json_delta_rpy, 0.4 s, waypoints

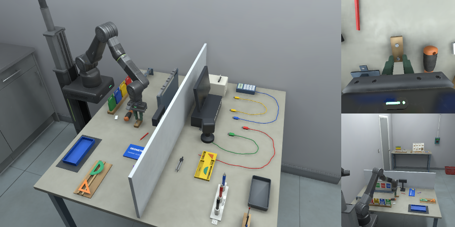R 579 -259 37, 0 0 -100, -100 -3 0, 22. Base. Camera 1281 -1401 1162, -30 71 -64, 93 36 -4

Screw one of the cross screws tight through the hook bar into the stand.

{"arm": {"position": {"x": 0.1, "y": 0.0, "z": 0.1}, "rotation": {"roll": -0.1, "pitch": 0.2, "yaw": 0.1}, "grip": 0.00}, "base": {"forward": 0.3, "left": 0.5, "turn_left": 0.0}}
